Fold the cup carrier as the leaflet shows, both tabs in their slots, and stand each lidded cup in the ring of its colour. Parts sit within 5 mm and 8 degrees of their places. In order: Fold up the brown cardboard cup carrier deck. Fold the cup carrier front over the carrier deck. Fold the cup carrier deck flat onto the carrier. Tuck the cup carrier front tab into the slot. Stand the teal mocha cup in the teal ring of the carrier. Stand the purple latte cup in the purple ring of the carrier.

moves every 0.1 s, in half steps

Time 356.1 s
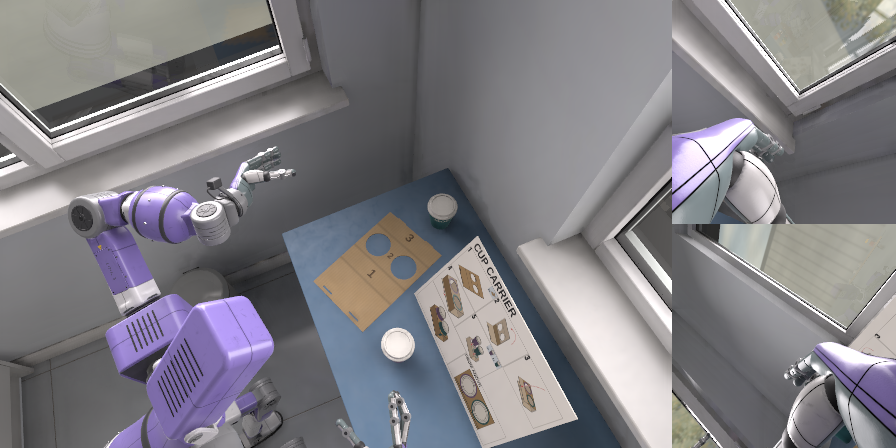C562 R490736272458485590588471537096t515488623i521606624m504606625r487607622e451815204 L447709402589513544545460420096t515512623i521394624m504394625r487393622e346705373

hold
R500496500e500494494 L500496500
R500486500e498480479 L499486498e497480493
R497474499e497464473 L497472499e495464489
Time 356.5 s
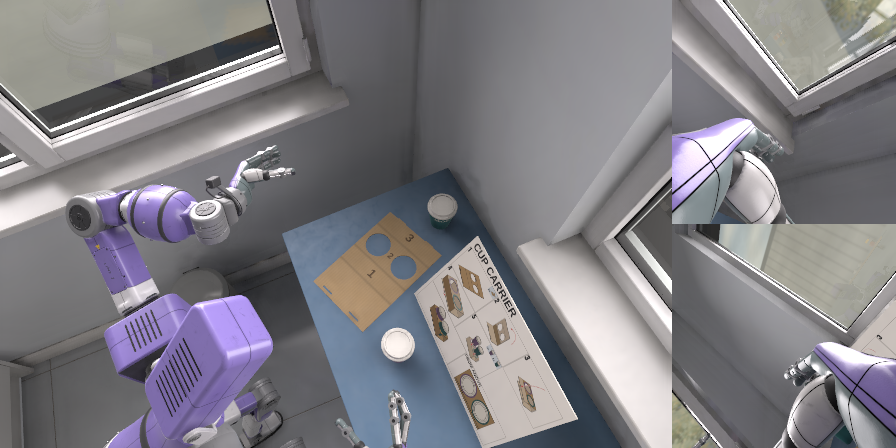C562 R490734272458485590588471537096t515488623i521606624m504606625r487607622e451813202 L447706402589513544545460420096t515512623i521394624m504394625r487393622e345703372

R497460499e499452472 L497458499e495452487
R499452498e504446472 L497450499e494444485
R500450500e507446475 L500450500500500500500e496444484
R500454500502500499500e503450481 L500454500e497450488
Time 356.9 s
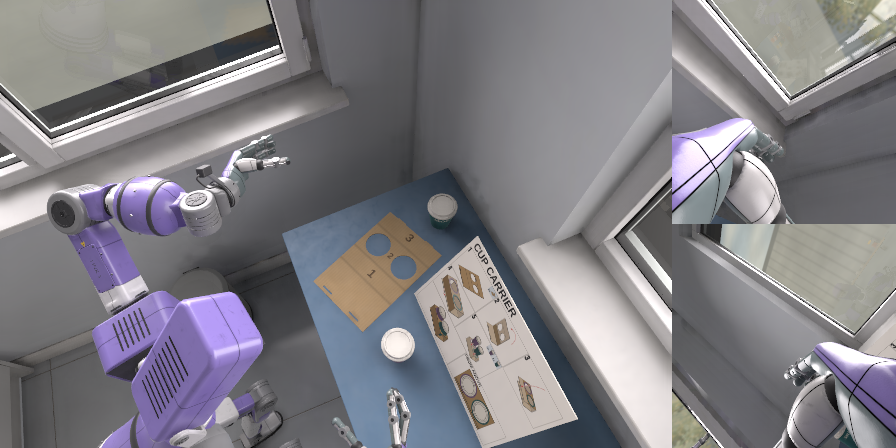C562 R489723272458485589588471537096t515488623i521606624m504606625r487607622e452802197 L447696401589512544545460420096t515512623i521394624m504394625r487393622e344692369

R500460500e501454487 L500460500e499454492
R500460500e502456488 L500458500e499454492
R500460500e501456491 L500462500e499456492
R500460500e501456491 L500462500e497454493
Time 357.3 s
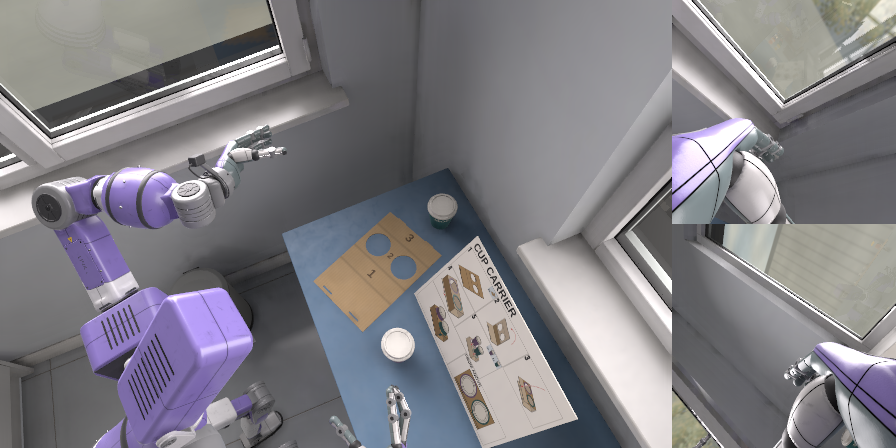C562 R489716272458484589588470536096t515488623i521606624m504606625r487607622e452792194 L446688401589512544545460420096t515512623i521394624m504394625r487393622e344682367

R500460500e501454491 L500460500e499454492
R500460500e501454491 L500458500e499454492
R502460499e501456493 L500460500e499454492
R502460499e500456494 L500460500e497454493
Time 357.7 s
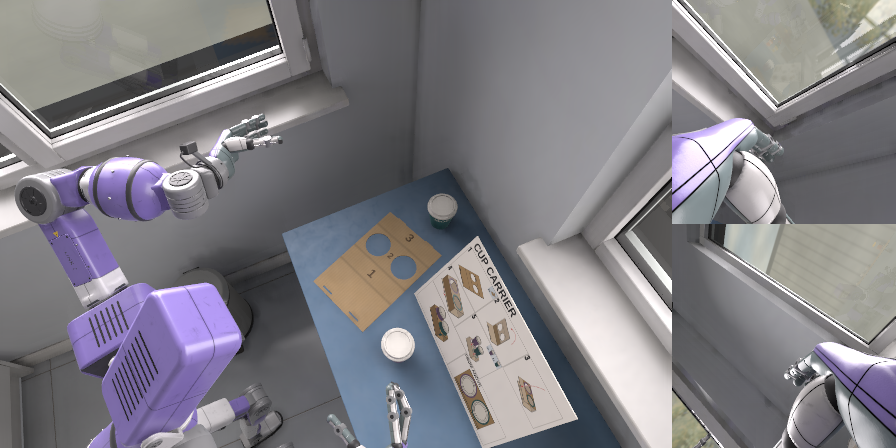C562 R489706272458484589588470536096t515488623i521606624m504606625r487607622e452782192 L446678401589512544545460420096t515512623i521394624m504394625r487393622e344672366

R500460500e499454492 L500460500e499452492
R498460501e499454492 L500460500e499452492
R500462500e498454490 L500462500e499452492
R503468501e492456492 L503470501e500452494
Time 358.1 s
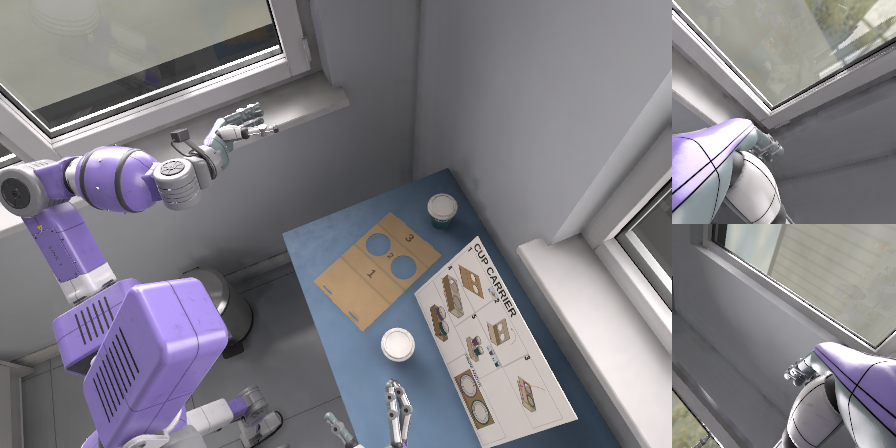C562 R489697272458484589588470536096t515488623i521606624m504606625r487607622e452773190 L447670401589512544545460420096t515512623i521394624m504394625r487393622e343662364

R503480501498500501500e487466495 L503482501e501460497
R501494502e490482496 L503496501e502478499
hold
R500500500
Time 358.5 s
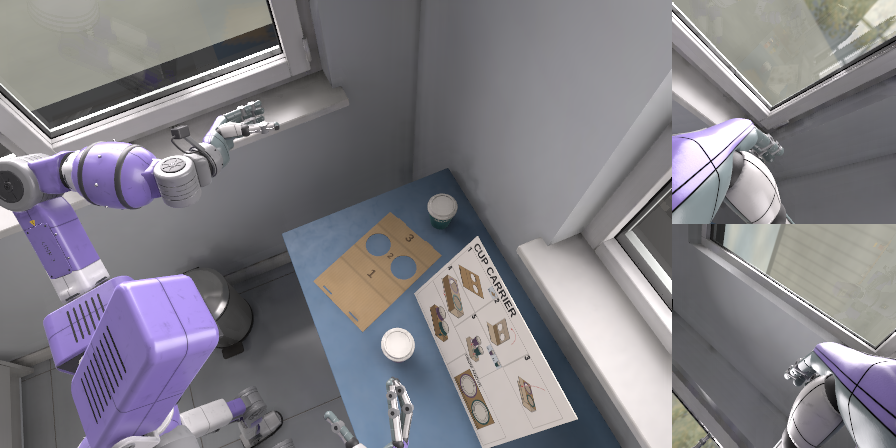C562 R490696272458485589588471537096t515488623i521606624m504606625r487607622e450768189 L447669402589513544545460420096t515512623i521394624m504394625r487393622e344657364

hold
hold
B501500501
R500500500 B508502508
B522504521
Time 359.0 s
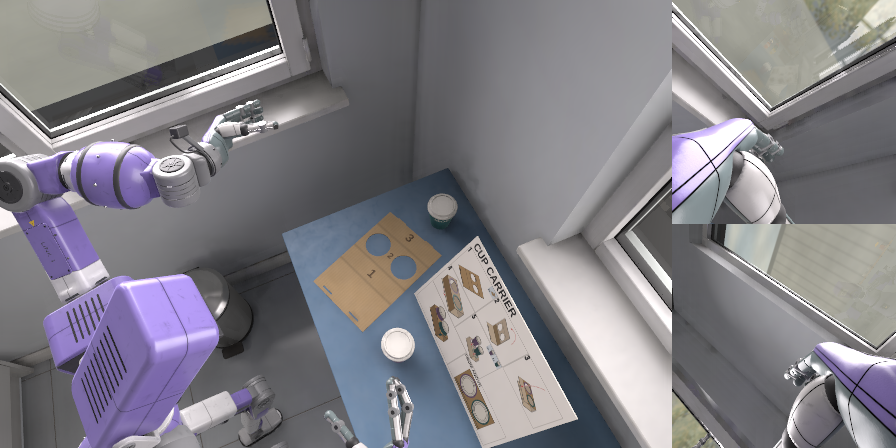C562 R490696273457485589588471537096t515488623i521606624m504606625r487607622e452768191 L446668402589512545546460421096t515512623i521394624m504394625r487393622e344657364

B537508536
B548511547
B555512553
B555512553
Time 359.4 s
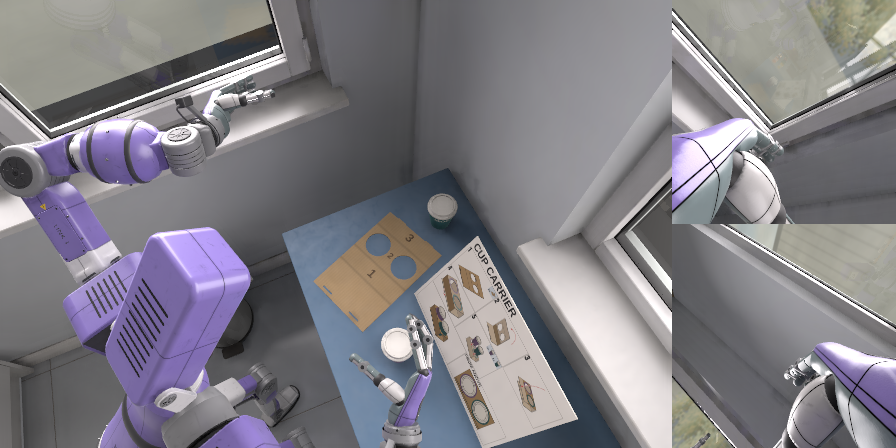C562 R500696297448485584584471547096t515488623i521606624m504606625r487607622e473768214 L442669421583512554554460426096t515512623i521394624m504394625r487393622e344657372

B551511550
B540509540
B526506527
B510503511
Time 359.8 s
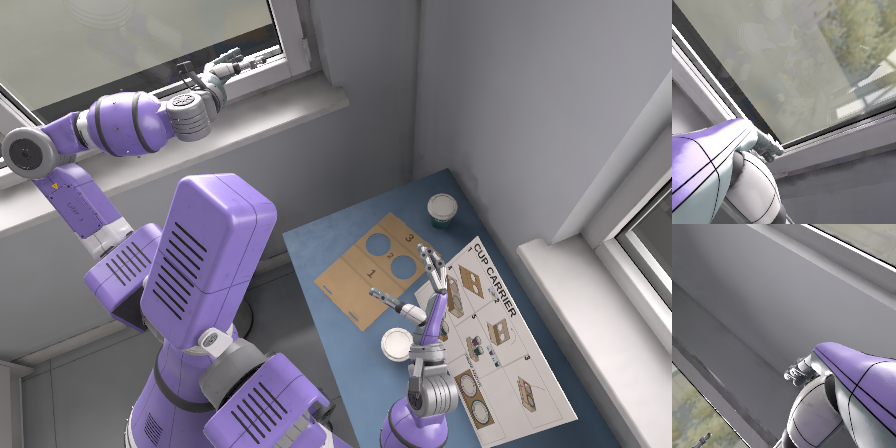C562 R509697330436485576576471558096t515488623i521606624m504606625r487607622e491768239 L434669444575513565564460434096t515512623i521394624m504394625r487393622e343657380

hold
hold
hold
hold
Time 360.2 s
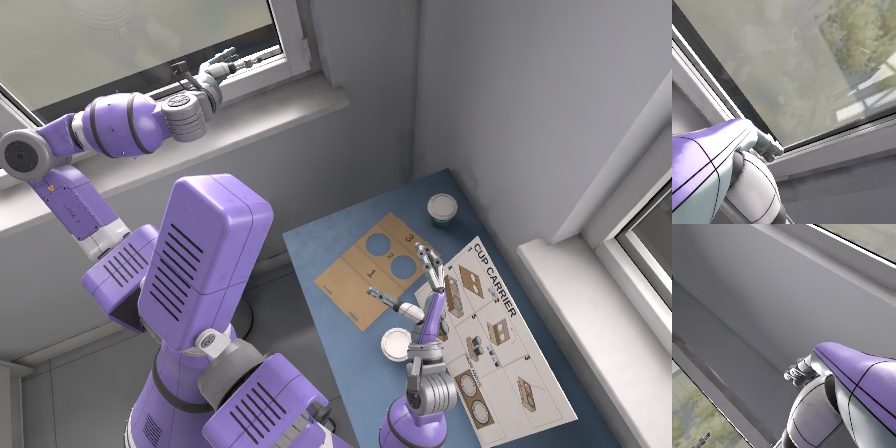C562 R507696329436485576576471558096t515488623i521606624m504606625r487607622e491768239 L433668443575512565564460434096t515512623i521394624m504394625r487393622e343657380

hold
hold
hold
Rm500499500
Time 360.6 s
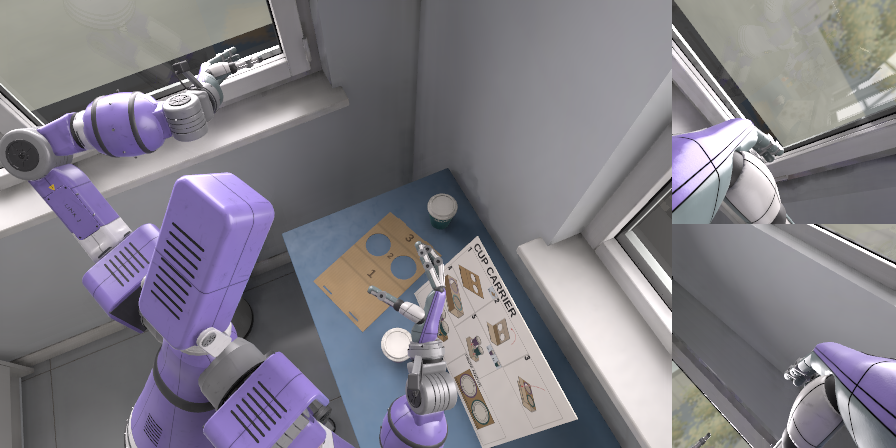C562 R508696329436485576576471558096t515488623i521606624m504606625r487607622e491768239 L433669443575512565564460434096t515512623i521394624m504394625r487393622e343657380

Ri498500500m500485500r500492501
Ri496500500m500453485r500462496
Ri495500500m501444465r502437471
Rm502457453r502445450
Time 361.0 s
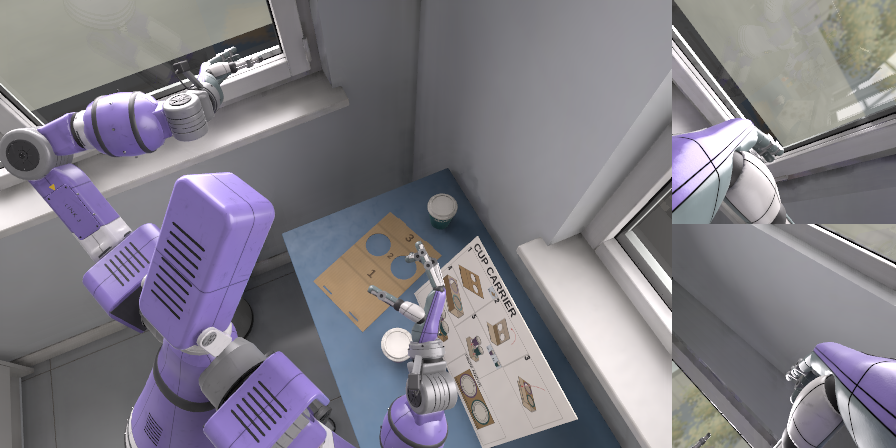C562 R508696329436485576576471558081t515488623i518606624m504562612r487568617e491768239 L433669443575512565564460434096t515512623i521394624m504394625r487393622e343657380

Ri498500500m502481463r503471453
Rr501495471
Rr500500490
Rr500501495
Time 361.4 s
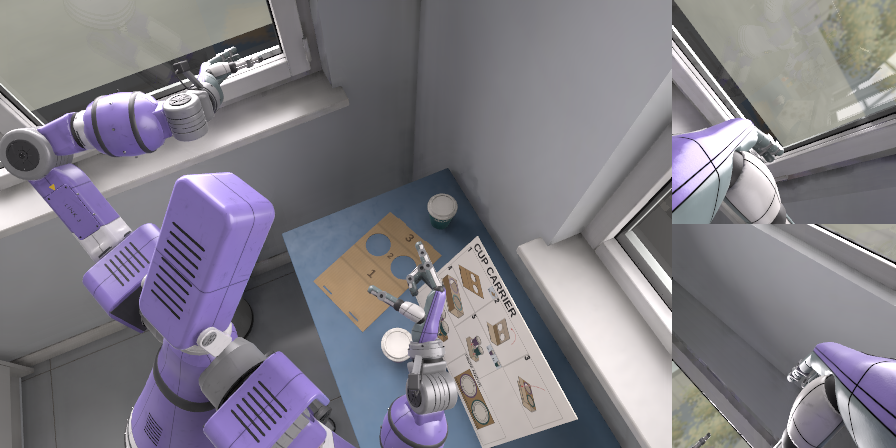C562 R508696330436485576576471558072t515488623i516605624m506543575r490540568e491768239 L433669443575512565564460434096t515512623i521394624m504394625r487393622e343657380

Rr500500498 Lt505497501i500497499m500499500
Lt534476501i501487494m500492499r500497499
Lt557446489i503478488m500478495r499488496
Lt554420469i505468477m500465486r497475488
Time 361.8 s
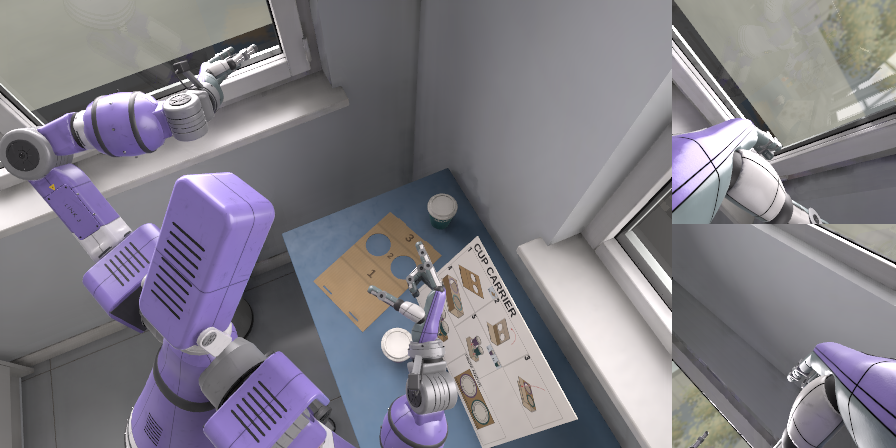C562 R508696330436485576576471558072t515488623i516605624m506543575r490540566e491768239 L433669443575512565564460434096t535501625i522387621m504389625r487392621e343657380

Lt517411453i505474479m500468483r496472484
Lt486432460m501479486r497480486
Li501494494m501489491r498489491
Lt487487492i500497496m500494494r499493493
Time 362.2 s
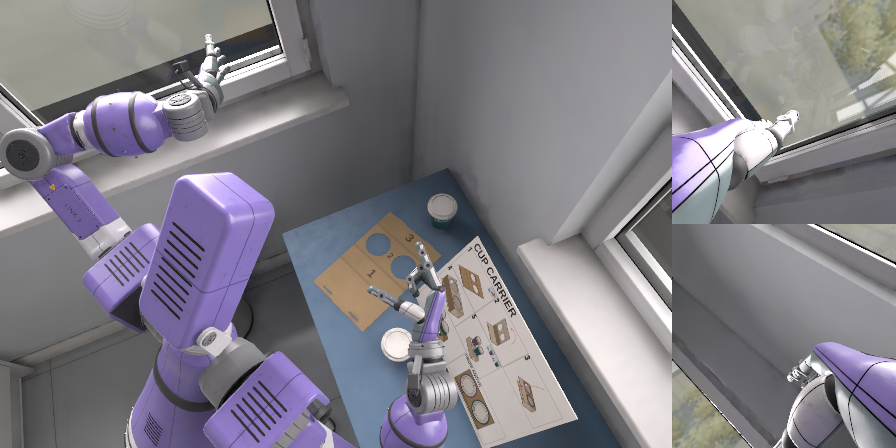C562 R508696330436485576576471558072t515488623i516605624m506543575r490540566e491768239 L433669443575512565564460434030t563401577i527360601m504351607r483361604e343657380

Lt493495498i500497496m500495495r499494493
R500506506499500498500t500505501i499495501 L503512497492502497500i500497496
R503518516498500494500t500511501i499489501 L510534487478506494500t497499500i500499498
R504530529496498491500t500511501i500489501 L518560477460514487500t498499500
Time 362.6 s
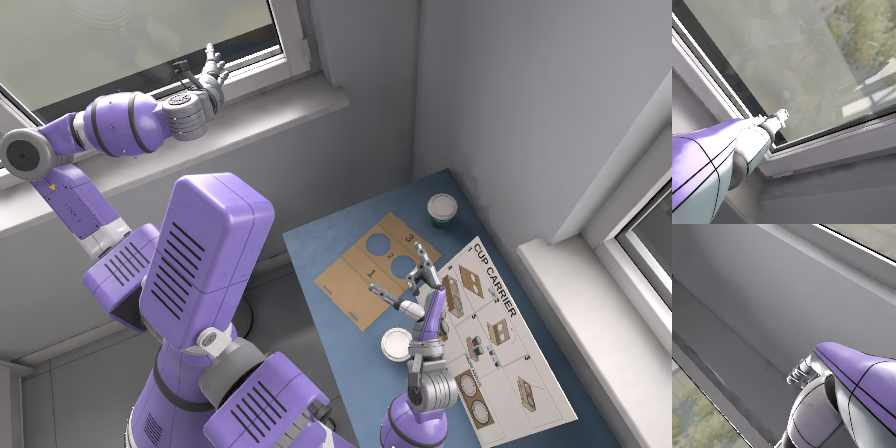C562 R508697330436486576576470558068t515490624i515602625m506543575r490540566e491768240 L434670443576514564563456436030t557397575i527356597m504347602r483355598e343658381

R502544540495498487500t500511500i500488497 L527582467443520478500
R501550548494498485500t500510495i500487488 L532588463435522469500
R500556552491496484500t500512488i501486483 L536586457433524461500t500500499
R498556551490494482500t500512483i501489486 L538574456439522454500t501500500
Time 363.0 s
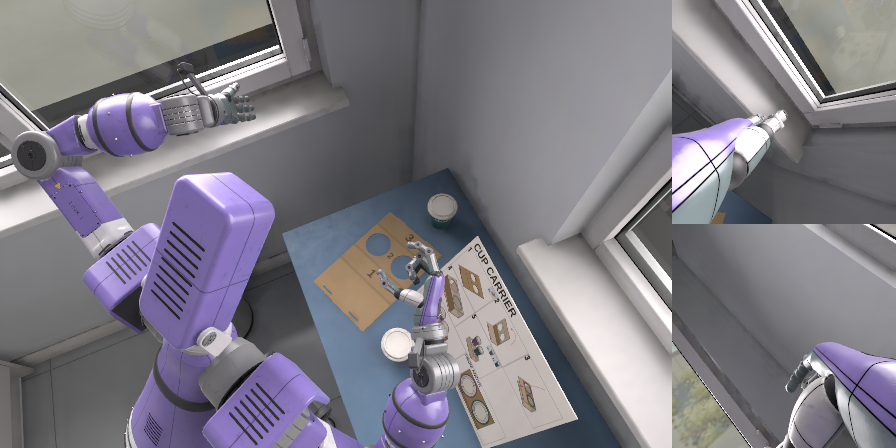C562 R508708341433497574571465562039t515508620i515581615m506543575r490540566e491770245 L441689434588520542539419457029t555396574i527357597m505346602r482355597e338669387

R496556547491494480500t501509486i501497493 L538566456441520449500t501500500
R494556546491494478500i500497498 L536556461445516443500
R492556547489492479500t500504498 L532548467448510439500t499500500
R492556547489490479500t499501500i500496500m500500499 L528544473449504437500
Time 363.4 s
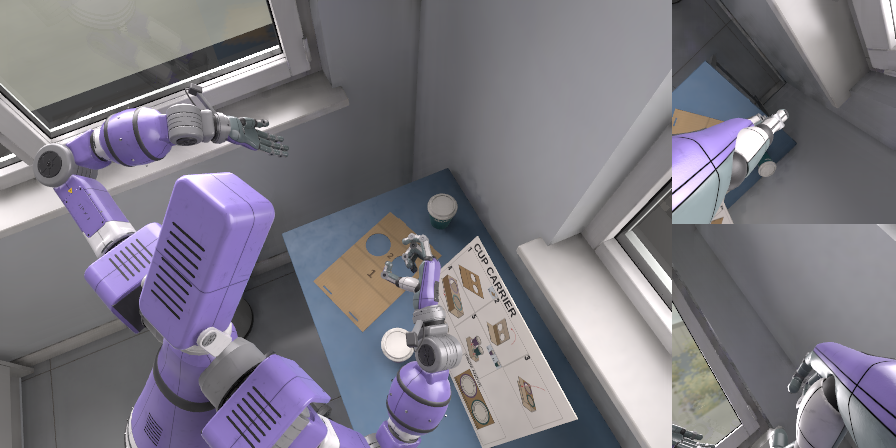C562 R507719349430510571563460567028t517517607i516576608m506543575r490540566e493771251 L448700425596500529503401488030t557396574i527357597m505346602r482355597e333689392

R494556546490490476500t500504500i501494499m500500498r500500498 L526540478453498435500t496499500
R494546537493492479500t500501500i500499500m500500499r501500500 L518532486462494447500t494498500
R495532524494494485500i500502500m500500501r500500501 L510522493474492465500t497499500
R495522515495496489500m500500501r500500501 L506516498481494475500
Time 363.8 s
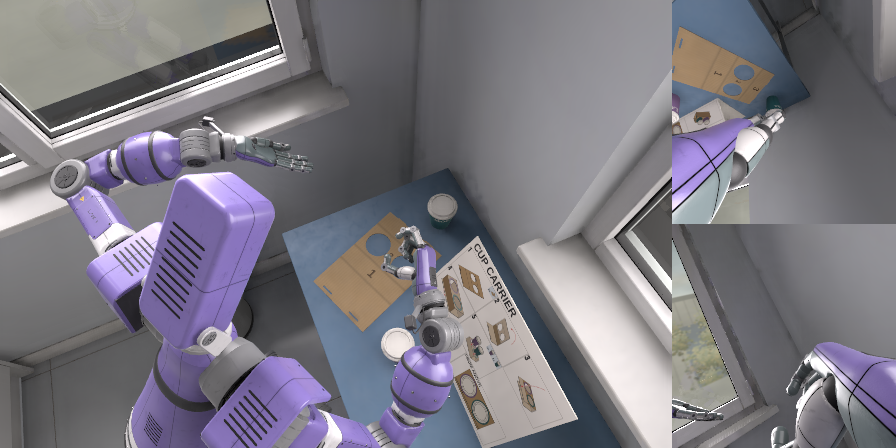C562 R505731358428526565551455574024t516519607i517573607m506543574r490540566e495771256 L453706422588469537460410518028t552395574i527357597m505346602r482355597e330705392

R497518512496496491500 L506514498483494481500
R497518512497496493500 L504514498486494482500t503501500
R497518512497496493500 L504514500486494482500
R497518512497496493500 L504512500486494482500
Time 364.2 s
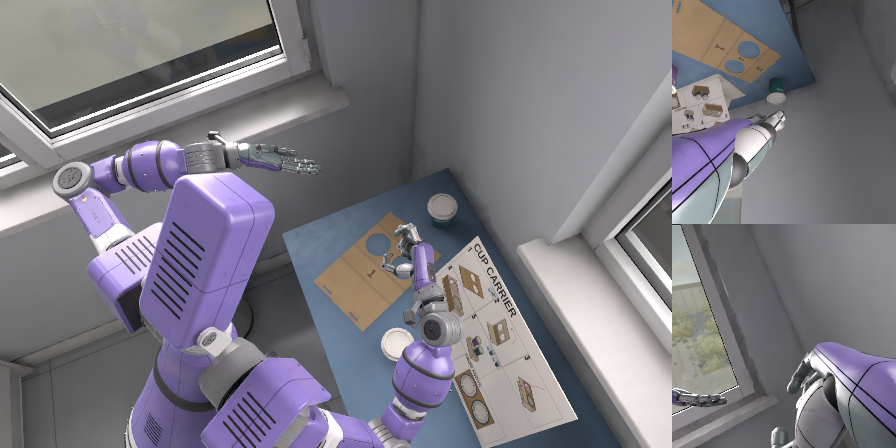C562 R504736361428532562545454577025t516519607i517575607m506543574r490540566e496770258 L453709422581461545447419526029t554396574i527357597m505346602r482355597e330707392

R498514510498498494500 L504510498488494488500
R499508507498498494500 L502508499491496493500
R498506505 L498508501493496494500
R498508505498498496500 L494506507495494493500
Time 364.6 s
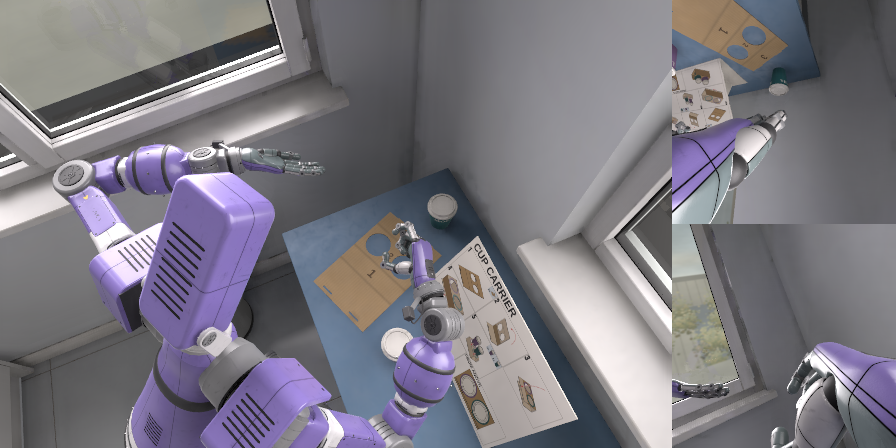C562 R504738363428536560542454578025t516519607i517575607m506543574r490540566e497770259 L453711422576459550440425530029t555396574i527357597m505346602r482355597e330706392

R498508505498498496500e502500504 L496506506492494492500e499526498
R500508504498498496500e500500506 L504508498492496492500
R500508504498498496500 L508506494492498492500
R498506505500498496500 L508508494492498492500
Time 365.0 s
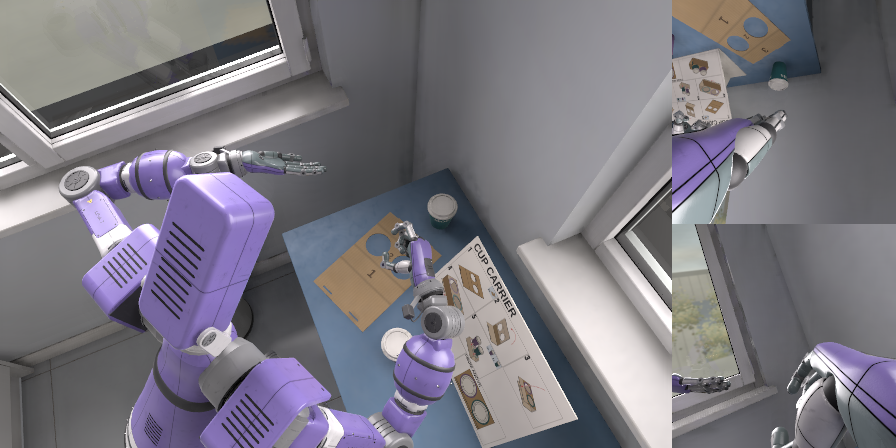C562 R503740364428538558540453579025t516519607i517575607m506543574r490540566e497770260 L453712423572458555435430531029t555396574i527357597m505346602r482355597e330713392

R498506505500498496500 L503508501493496494500
R498508505498498496500 L499508503493496494500
R498508505 L499506503493496494500
R498508505498498496500 L501508502493496494500
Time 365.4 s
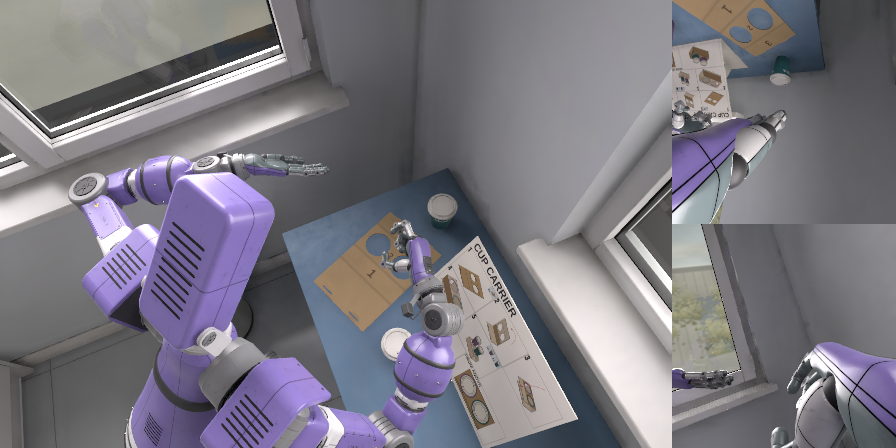C562 R503741365429540557537453580025t516519607i517575607m506543574r490540566e497770261 L453713423569457558432434532029t555396574i527357597m505346602r482355597e331719392

R500508504498498496500 L500506500493496494500
R500508504498498496500 L500506500493496494500
R498508505498498496500 L499508503492494492500
R495520515497494488500 L500524504480486484500
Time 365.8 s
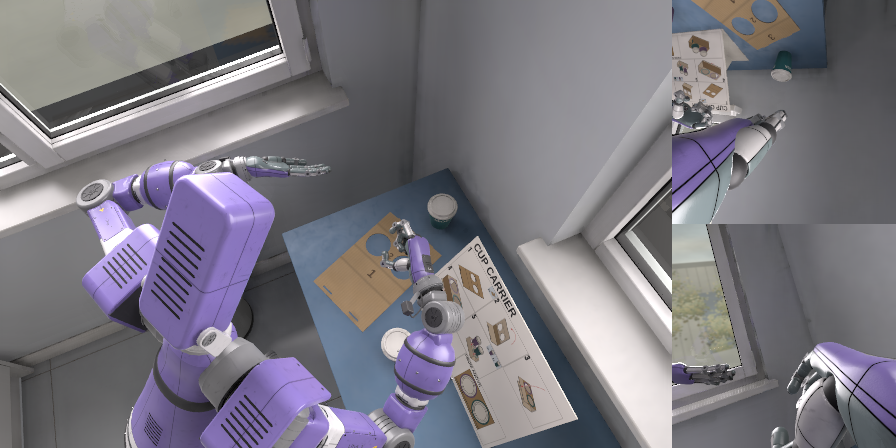C562 R503743366429543556535453581025t516519607i517575607m506543574r490540566e498770262 L453715424564457563427440533029t555396574i527357597m505346602r482355597e332726391

R491540525494490481500 L499546509462476477500
R492552532492486475500 L498564512450468474500e573684426
R492556532492484471500 L497576512444464476500e598686398
R491556530492482471500 L495586509441466484500e614658384
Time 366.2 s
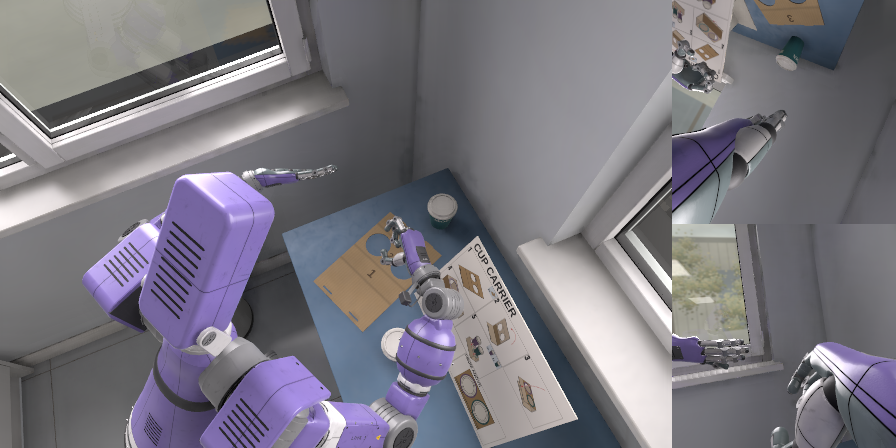C562 R501754372433558546518452586025t516519607i517575607m506543574r490540566e500768268 L452728427542473587412465532029t555396574i527357597m505346602r482355597e346761377

R491560530491480469500 L497600503433466491500e624624382
R492566532491478465500 L498612496428470500500e629590389
R495566530491478463500 L501612487427478507500e602550424
R497566529491478463500 L501616478425484512500e569522464
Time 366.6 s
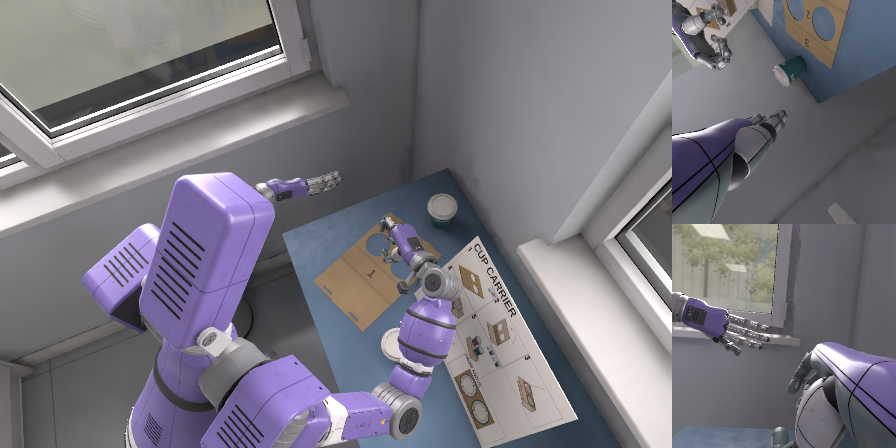C562 R499767377441573534496455589025t516519607i517575607m506543574r490540566e503765277 L451749427523513596405480526029t555396574i527357597m504346602r482355597e370781355

R499566529491476463500 L503614471426490516500e542506497
R500566526491474463500 L504610464426498520500e523498518
R504566524490474461500 L503608455425508523500e520494526
R508562523490474461500 L502604449426514525500e522492527
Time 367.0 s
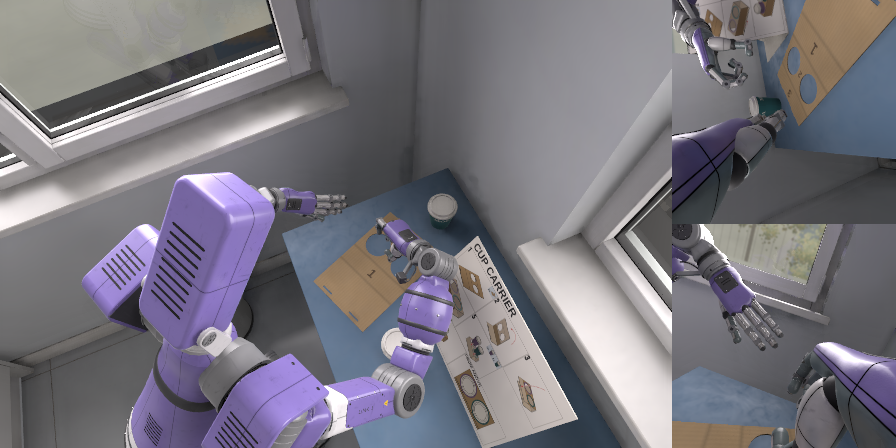C562 R500783383461590518465468588025t516519607i517575607m506543574r490540566e505761287 L451778418513568572407483533029t555396574i527357597m504346602r482355597e377781357

R509562522490474461500 L501596441428522526500
R513558521491474463500 L501586436430530523500e511486541
R517556519491472463500 L499576437431536521500e503480549
R518552516490474465500 L495566441436536518500e497474555
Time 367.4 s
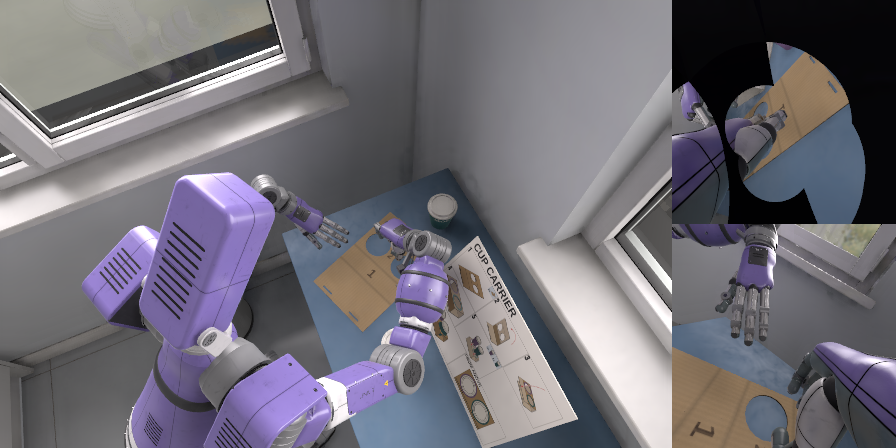C562 R504797386485599505442487580025t516519607i517575607m506543574r490540566e505756297 L451798403508596526420491559029t555396574i527357597m505346602r482355597e380778364

R516540513493480473500 L496548454450530515500e490472554
R510528509494486481500 L495534467465522510500e491476545
R506512504498494490500 L496516484482510503500e495488524
hold
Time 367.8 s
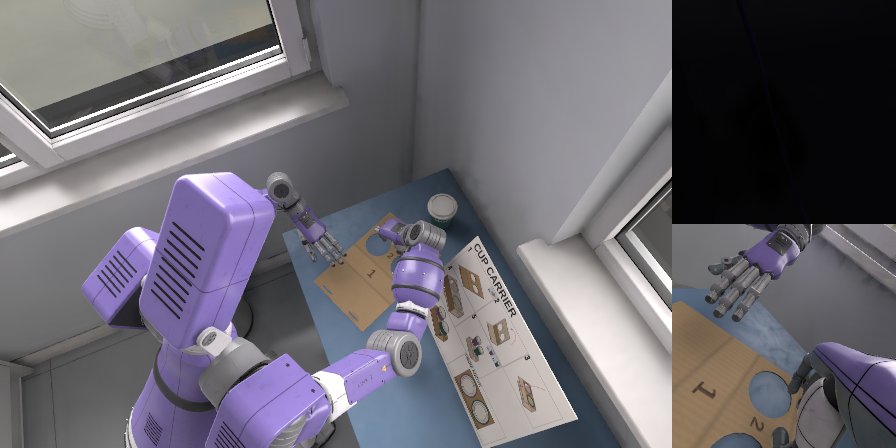C562 R507803388499600500432499573025t516519607i517575607m506543574r490540566e504753303 L450806395502600499431502572029t555396574i527357597m505346602r482355597e378774373

hold
R500498500500500500500 L503498501500500500500
hold
L500500500
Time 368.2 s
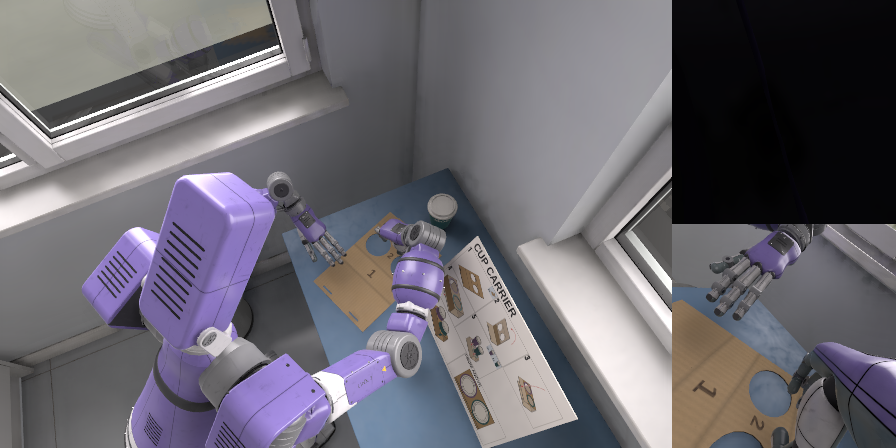C562 R507803388500600500432500573025t516519607i517575607m506543574r490540566e504753303 L450806395502600497431504572029t555396574i527357597m504346602r482355597e378774373

Le493496505
L500500500e478482525
Le464468543
Le460460549
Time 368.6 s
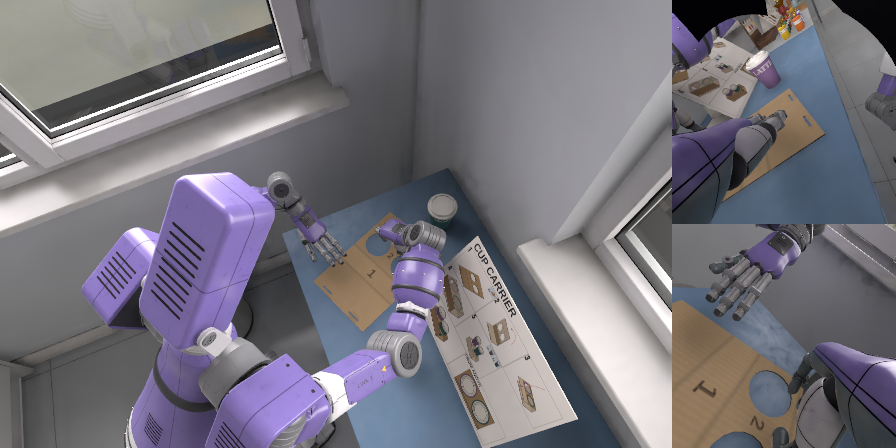C562 R507803388500600500432500573025t516519607i517575607m506543574r490540566e504753303 L450806395502600498431503572029t555396574i527357597m504346602r482355597e374770378

Le464458548
R500500500 L500500500e470454547
Le474452546
Le479450544
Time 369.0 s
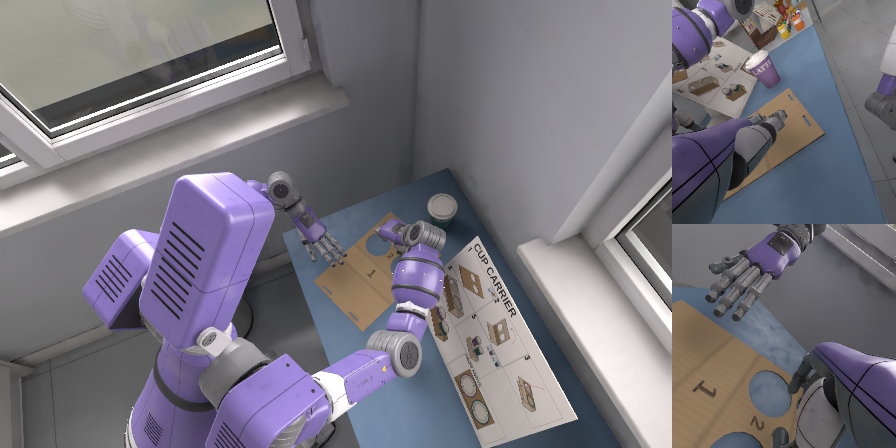C562 R507803388500600500432500573025t516519607i517575607m506543574r490540566e504753303 L450806395502600498431503572029t555396574i527357597m504346602r482355597e367761388

Le485462532
hold
hold
L500500500
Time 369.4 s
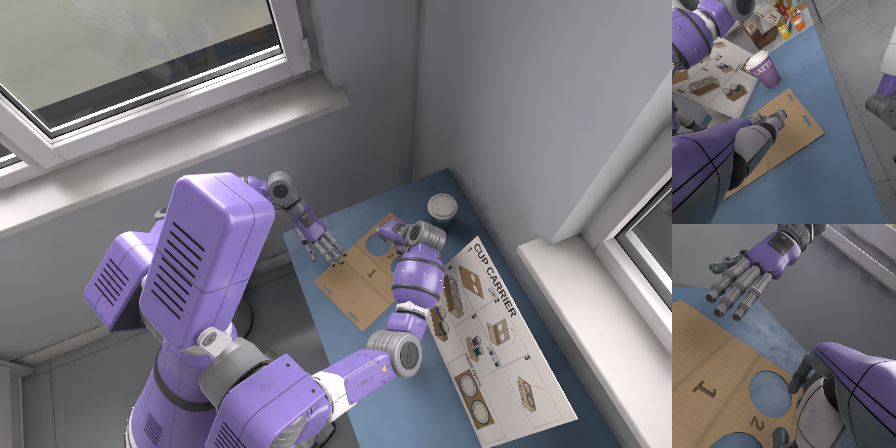C562 R507803388500600500432500573025t516519607i517575607m506543574r490540566e504753303 L450806395502600498431503572029t555396574i527357597m504346602r482355597e366756392

hold
hold
R499506498 L499508498
R497514497 L497518497
R496524495 L494532496
